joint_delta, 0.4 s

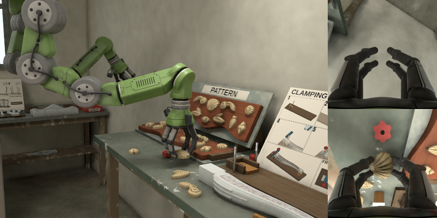R joints 27 -11 64 53 49 -134 18, 464 -396 43, 1 -1 -100, 100 8 1, 38, tips 19 -25 146, 18 28 146, -18 29 146, -18 -30 146. L joints 11 -15 64 81 37 -114 -40, 586 299 205, 59 12 -80, -37 92 -13, 19, tips 19 17 147, 18 -18 147, -18 -18 147, -18 17 147. Torso joints 746. Base. Camera -111 -1268 371, 50 85 -17, 87 -50 2

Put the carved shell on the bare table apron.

R402549569406534451646485t499513496i500481494m500479494r500521494 L500501499499500501500501t500501500i500500500m500500500r500500500 B500500500
